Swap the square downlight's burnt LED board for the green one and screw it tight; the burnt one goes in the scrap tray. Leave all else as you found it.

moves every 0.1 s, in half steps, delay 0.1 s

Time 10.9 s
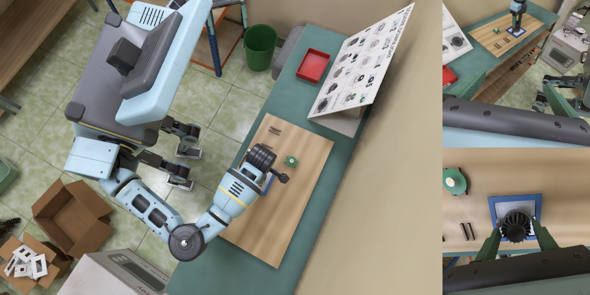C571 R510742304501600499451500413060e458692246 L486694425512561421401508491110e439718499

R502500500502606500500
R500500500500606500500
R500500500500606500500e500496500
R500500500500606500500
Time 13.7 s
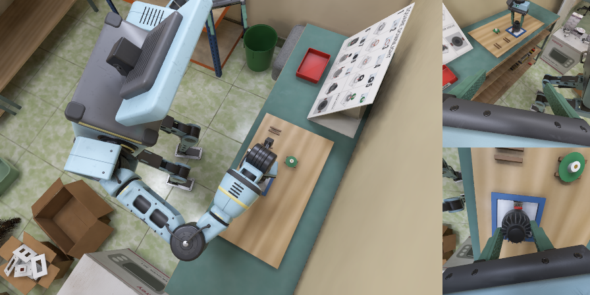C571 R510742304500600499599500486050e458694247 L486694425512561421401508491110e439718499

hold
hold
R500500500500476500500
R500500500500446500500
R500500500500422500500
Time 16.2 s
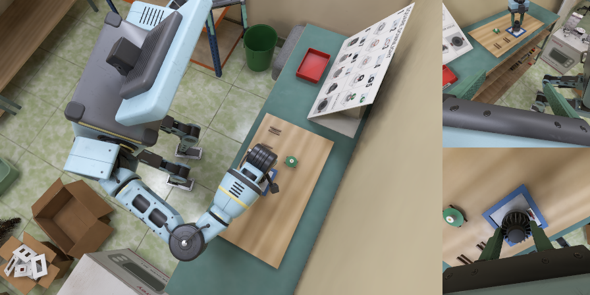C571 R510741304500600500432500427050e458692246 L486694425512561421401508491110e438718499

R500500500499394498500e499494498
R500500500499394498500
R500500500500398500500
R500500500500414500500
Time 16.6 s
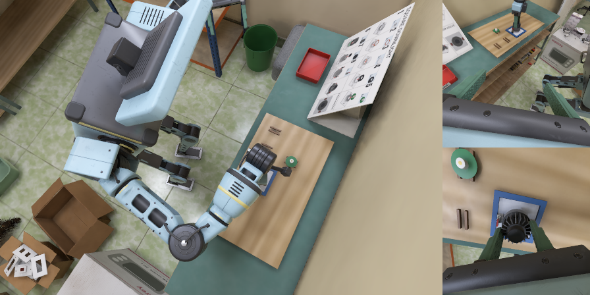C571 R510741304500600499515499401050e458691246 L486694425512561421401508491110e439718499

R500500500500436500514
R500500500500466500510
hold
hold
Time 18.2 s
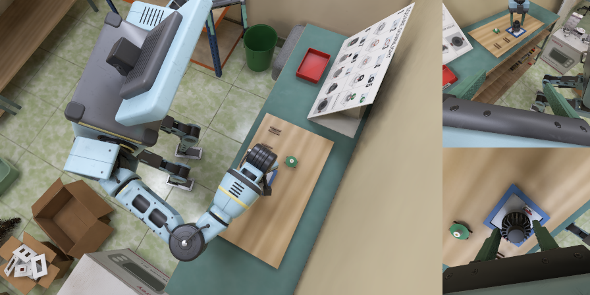C571 R510741304500600499403500475060e458692246 L486694425512561421401508491110e438718499

R500500500500606500500
R500500500500606500500
R500500500500606500500e499496498
R500500500500606498500
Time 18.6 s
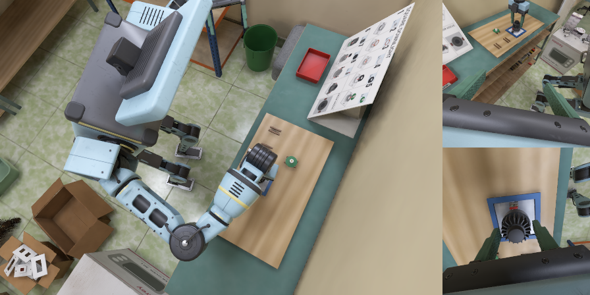C571 R510741304500600499410500545060e458693246 L486694425512561421401508491110e438718499

R500500500500606498500
R500500500502606500500
R500500500502604500500
R500500500500606500500
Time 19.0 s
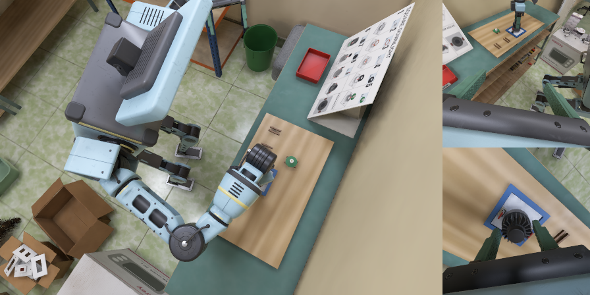C571 R510741304500600500480500598060e458693246 L486694425512561421401508491110e439718499

R500500500500606500500
R500500500500606500500e500496500
R500500500500606500500
R500500500500606500500
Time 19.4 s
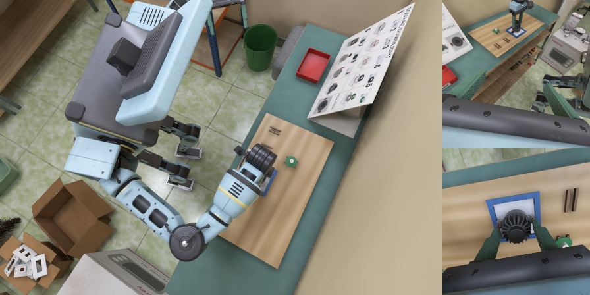C571 R510741304501600499558500582060e458693246 L486694425512561421401508491110e439718499

R500502500502606500500
R502500500502606500500
R500500498500602500500
R500500500500584500500
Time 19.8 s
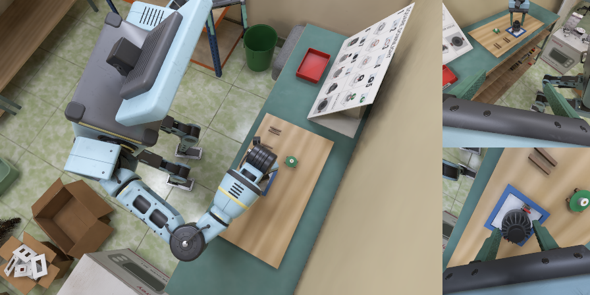C571 R510741304501600500599500516060e458694246 L486694425512561421401508491110e439718499

R500500500500562500500
R500500500500536500500
hold
hold
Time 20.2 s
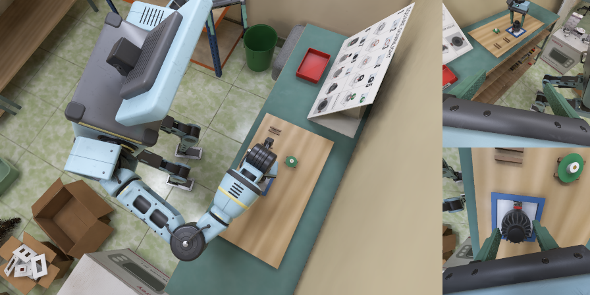C571 R510741304501600499599499485060e458695246 L486694425512561421401508491110e439718499

R500500500500498500480
hold
hold
hold
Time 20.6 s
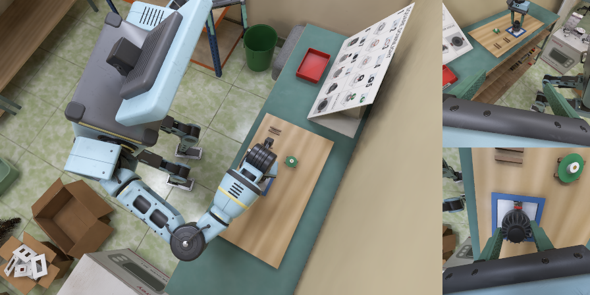C571 R510741304501600499599499486051e458695246 L486694425512561421401508491110e439718499

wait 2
R500500500500476500500e499492498
R500500500500448500500
R500500500500422500500
R500500500500404500500
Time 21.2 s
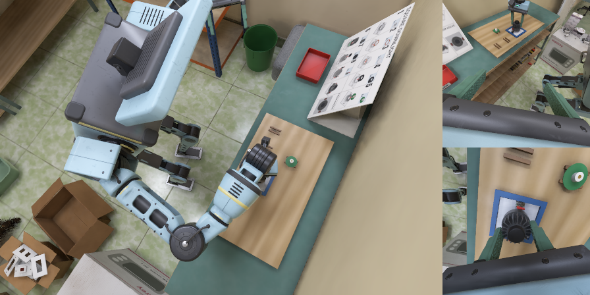C571 R510741304501600500599499513050e458694246 L486694425512561421401508491110e439718499

R500500500498396500500
R500500500498394500500
R498500500498394500500
R498500500500394502500e499492498
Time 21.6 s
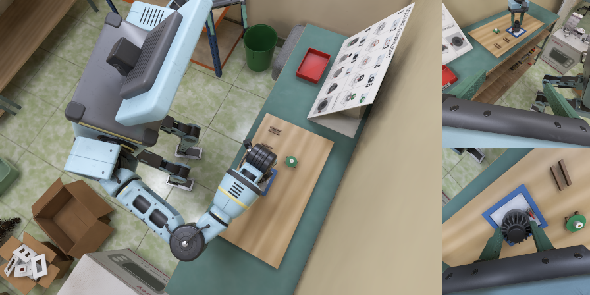C571 R510741304501600500568500573050e458694246 L486694425512561421401508491110e439718499

R500500500498394501500
R500500500498394500500
R500500500500394500500
R500500500500394500500
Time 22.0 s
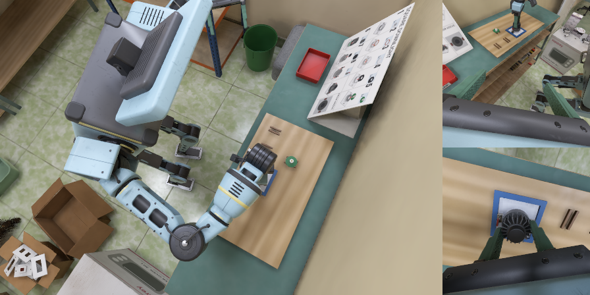C571 R510741304500600500484500599050e458693246 L486694425512561421401508491110e439718499

R500500500498394500500
R500500500498394500500e500492500
R500500498498394500500
R500500498500394500500
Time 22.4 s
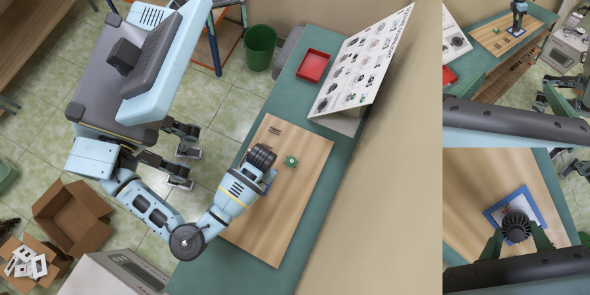C571 R510741304500600499417500556050e458692246 L486694425512561421401508491110e438718499

R500500500500394500500
R500500500500394500500
R500500500500394500500
R500500500500394498500e499494498
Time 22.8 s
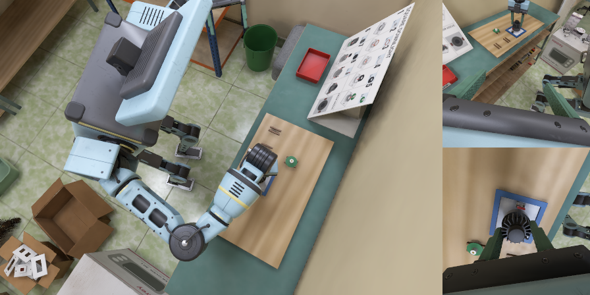C571 R510741304500600499402500479050e458692246 L486694425512561421401508491110e438718499

R500500500500394498500
R500500500500394500500
R500500500498394500500
R500500500500394500500
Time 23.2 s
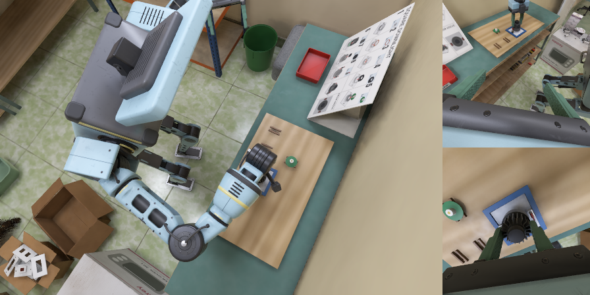C571 R510741304500600499448500415050e458691246 L486694425512561421401508491110e439718499

R500500500500394500500
R500500500500398500500e500494500
R500500500500414500500
R500500500500436500515
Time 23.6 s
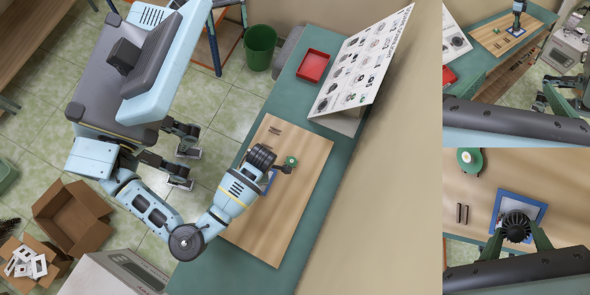C571 R510741304500600500515500401050e458691246 L486694425512561421401508491110e439718499

R500500500500466500510
R500500500500490500500
hold
R500500500500504500500
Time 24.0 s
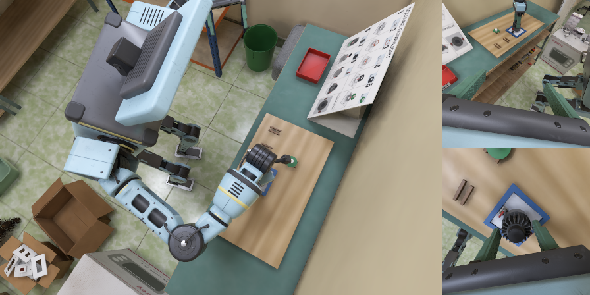C571 R510741304500600500544500410060e458691246 L486694425512561421401508491110e438718499

R500500500500524500500
R500500500500550500500
R500500500500578500500
R500500500500596500500
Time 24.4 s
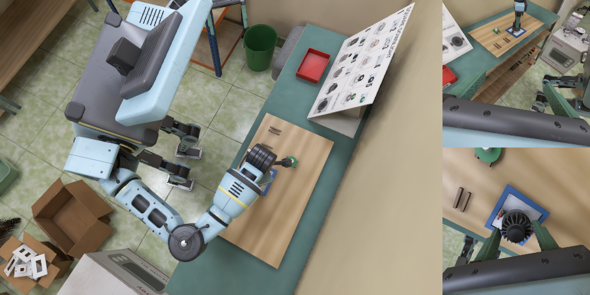C571 R510741304500600500518500402060e458691246 L486694425512561421401508491110e438718499

R500500500500604500500e500496500
R500500500500606500500
R500500500502606500500
R500500500502606500500
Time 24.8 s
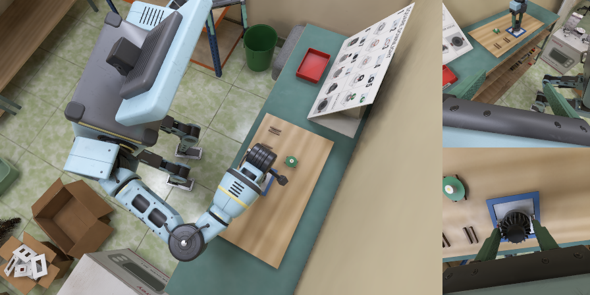C571 R510741304500600499443499418060e458691246 L486694425512561421401508491110e438718499

R500500500500606500500
R500500500500606500500
R500500500500606500500
R500500500500606500500e499496498
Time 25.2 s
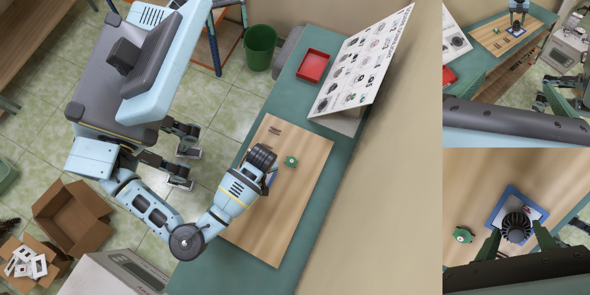C571 R510741304500600499401500485060e458692246 L486694425512561421401508491110e438718499

R500500500500606500500
R500500500500606500500
R500500500500604498500
R500500500500604498500
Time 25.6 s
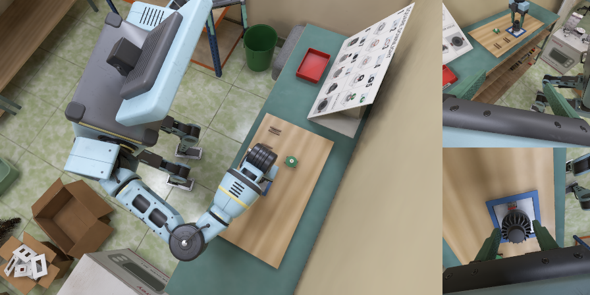C571 R510741304500600499421501562060e458692246 L486694425512561421401508491110e439718499

R500500500502606500500
R500500500502606500500e500498500
R500500500500606500500
R500500500500606500500
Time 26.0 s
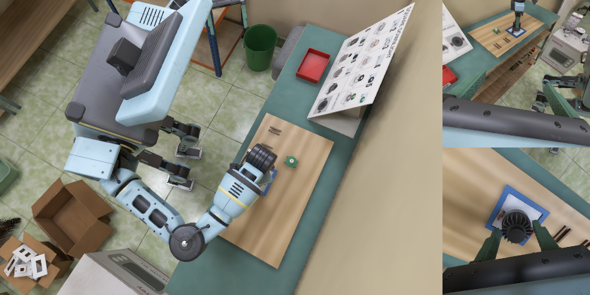C571 R510741304500600500490500599060e458692246 L486694425512561421401508491110e439718499

R500502500500606500500
R500500500500606500500
R500500500500606500500
R500500500500606500500e500498500
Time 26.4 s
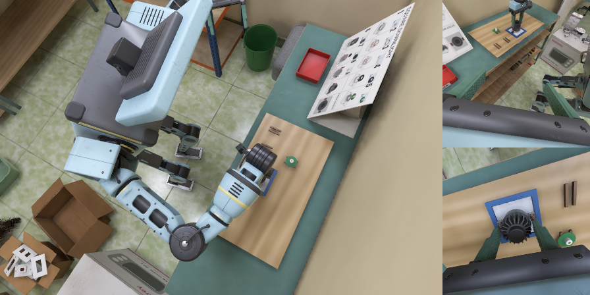C571 R510741304500600499565500576060e458694246 L486694425512561421401508491110e439718499

R500500500502606500500
R500498500502602500500
R500500500500586500500
R500500500500564500500
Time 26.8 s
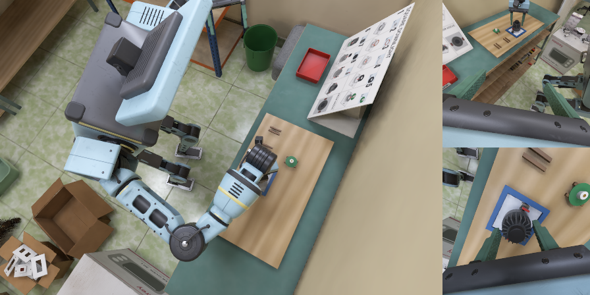C571 R510741304500600500600500508060e458694246 L486694425512561421401508491110e439718499

R500500500500534500500
hold
hold
R500502500500500500480
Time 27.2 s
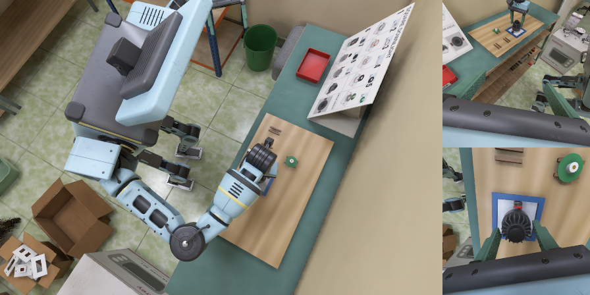C571 R510741304500600499599499486060e458694246 L486694425512561421401508491110e439718499

hold
R500500500
hold
hold
hold
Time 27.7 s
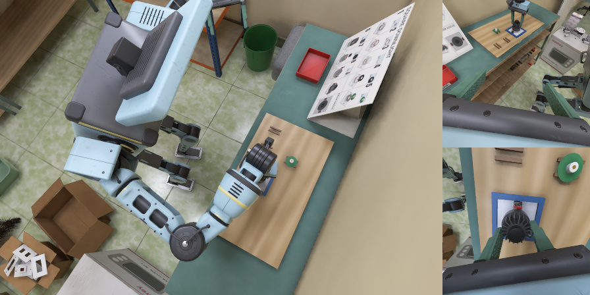C571 R510741304501600499599499485050e458694246 L486694425512561421401508491110e439718499

R500500500500474500500
R500500500500446500500
R500500500500422500500
R500500500500404500500e499492498
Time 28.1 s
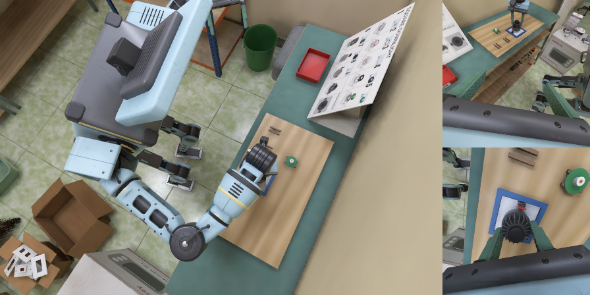C571 R510741304500600500598500522050e458694246 L486694425512561421401508491110e439718499

R500500500498396500500
R500500500498394500500
R500500500498394500500
R500500500500394500500
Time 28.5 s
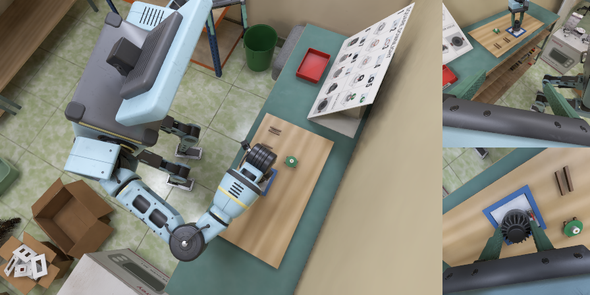C571 R510741304501600500552500585050e458693246 L486694425512561421401508491110e439718499

R500500500500394502500
R500500500498394500500
R500500500498394500500e499488498
R500500500498394500500
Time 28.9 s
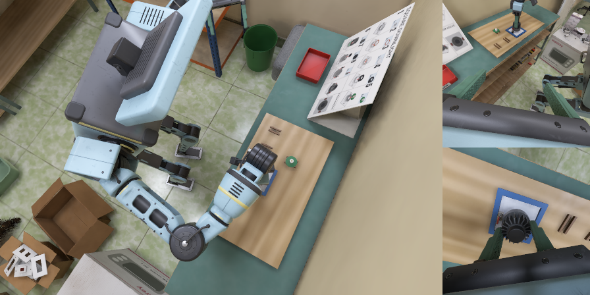C571 R510741304500600500484500599050e458693246 L486694425512561421401508491110e439718499

R500500500498394500500
R500500500498394500500
R500500498500394500500
R500500498500392500500
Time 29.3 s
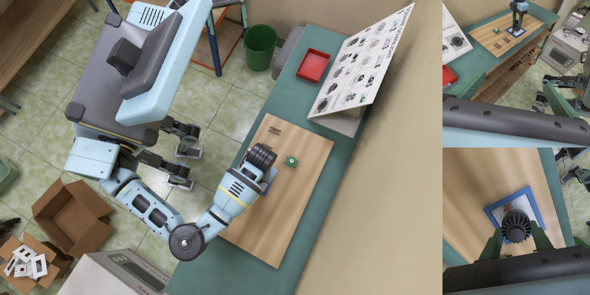C571 R510740304500600500412500547050e458692246 L486694425512561421401508491110e439718499

R500500500500394500500
R500498500498394500500
R500498500498394500500e500492500
R500498500500394500500
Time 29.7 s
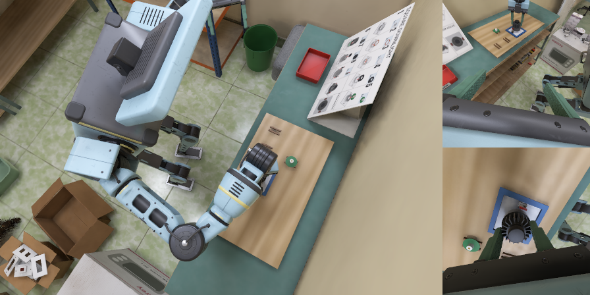C571 R510740304500600499405500469050e458691246 L486694425512561421401508491110e439718499

R500498500500394500500
R500498500500394500500
R500498500500394500500
R500498500500396500500
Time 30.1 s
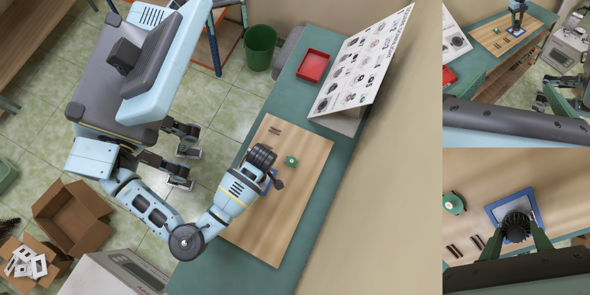C571 R510740304500600500457500410050e458691246 L486694425512561421401508491110e439718499

R500500500500414500500e500494500
R500500500500436500500
R500498500500466500500
R500494500500488500500
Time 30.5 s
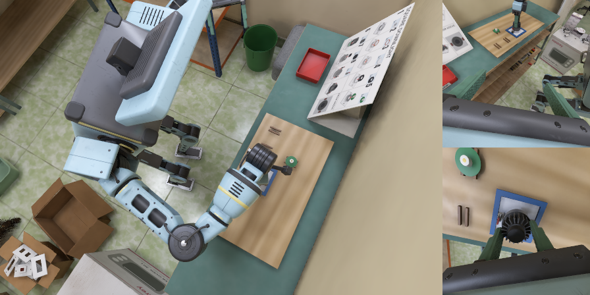C571 R510740304500600500504500400050e458691246 L486694425512561421401508491110e438718499

R500486500
R500478500
R500472500
R500468500
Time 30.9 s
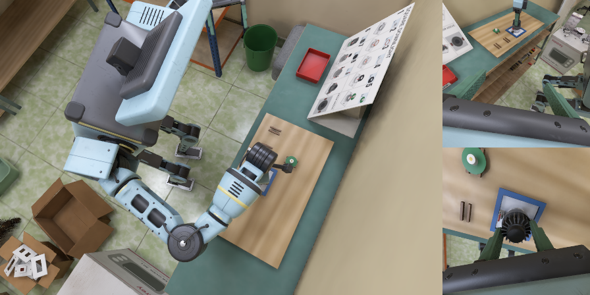C571 R510736304500600500506500400050e458689246 L486694425512561421401508491110e438718499

R500474502
R500484502
R500492500
hold
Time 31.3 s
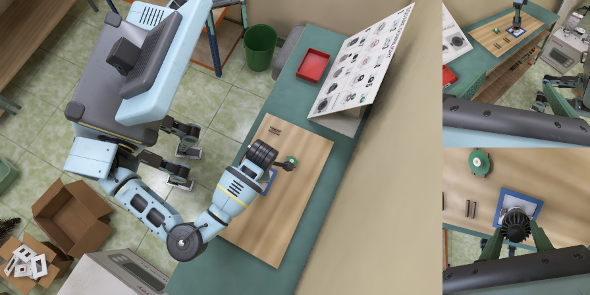C571 R510732304500600500506500400050e458687247 L486694425512561421401508491110e438718499

hold
hold
R496500491499504498500 L500500500500500500487
R490498479497508493500 L500500500500500500474
R482496463496512489500
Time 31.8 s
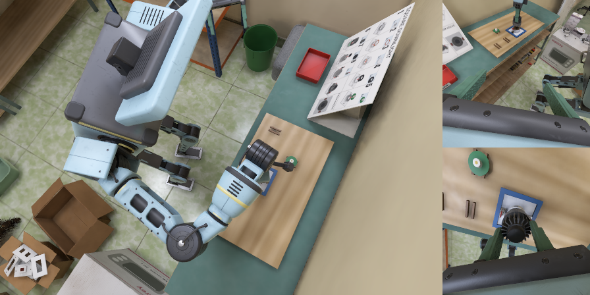C571 R509732303502600499504499400050e457687244 L486694425512561421401508491095e438718499

R474496445493518484500 L500500500500500500484
R467496431492522480500
R462494423493524478500 L500500500500500500487
R461494419495526476500
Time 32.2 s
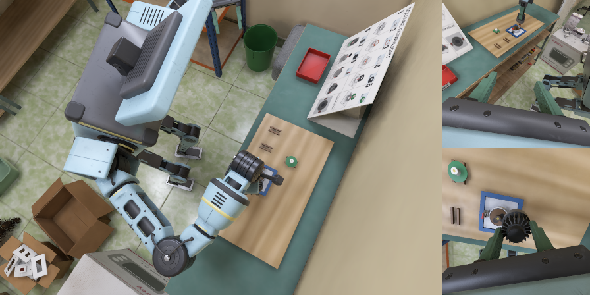C571 R504731289515599493490495401050e443687232 L486694425512561421401508491064e438718498

R462494417495526476500e410496446 L498500500500500500487
R461494419496524474500
R461494421498524475500 L500500500
R465494428499522477500
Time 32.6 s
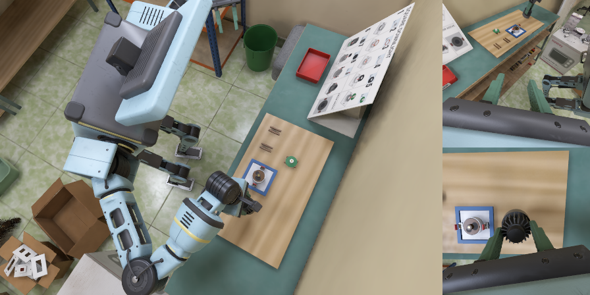C571 R496730271532594487470497405050e422687221 L486694425512560421401508491045e438718498

R471494438499518479500
R479496456497512485500
R487498474500508492500
R496498489501504496500
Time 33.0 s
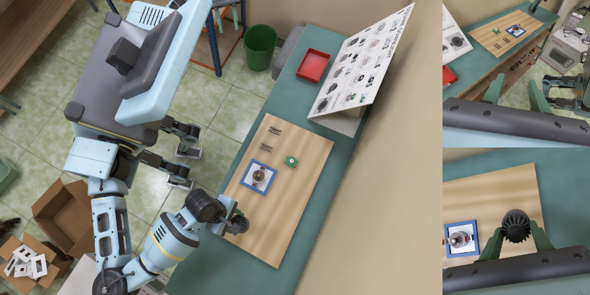C571 R490729259543589482458501409050e409688217 L486694425512560421401508491045e438718498

R499500498
hold
hold
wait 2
L504502499500498502500
